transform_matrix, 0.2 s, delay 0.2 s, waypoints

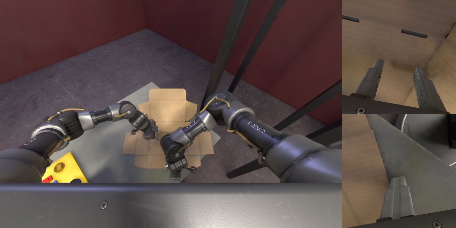R 251 -20 20, 0 0 -100, -100 0 0, 0. L 452 85 27, 0 -37 -93, 100 -1 0, 45. Base. Head 0 56. Camera 121 0 764, 56 0 -83, 0 -100 0
right matrix: -0.003 -1.000 0.004 0.251 -1.000 0.003 0.002 -0.020 -0.002 -0.004 -1.000 0.020; gripper: 0.000
left matrix: 0.004 1.000 -0.003 0.452 0.928 -0.005 -0.373 0.085 -0.373 -0.002 -0.928 0.027; gripper: 0.045
base: 0.000 0.000 0.000
head: 0.000 0.977

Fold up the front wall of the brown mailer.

right matrix: -0.016 -1.000 0.005 0.250 -1.000 0.016 -0.005 -0.021 0.005 -0.005 -1.000 0.011
left matrix: 0.015 1.000 -0.005 0.451 0.927 -0.016 -0.375 0.085 -0.375 0.001 -0.927 0.014
